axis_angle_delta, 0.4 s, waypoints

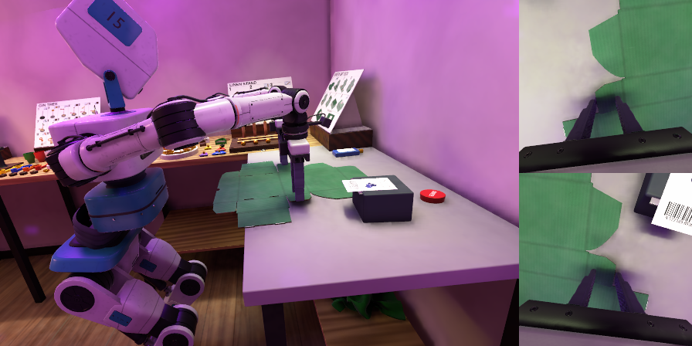R 585 -159 852, 0 8 -100, -1 -100 -8, 44. L 589 166 852, -1 -8 -100, -1 -100 8, 44. Base. Camera 466 -877 1170, 2 95 -32, 99 -5 -10

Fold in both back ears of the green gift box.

right position: 0.0 0.4 -1.0; rotation: 1.00 -0.02 0.00 7.0
left position: 0.0 -0.5 -1.0; rotation: -1.00 -0.02 0.00 7.0
base: 0.0 0.0 0.0
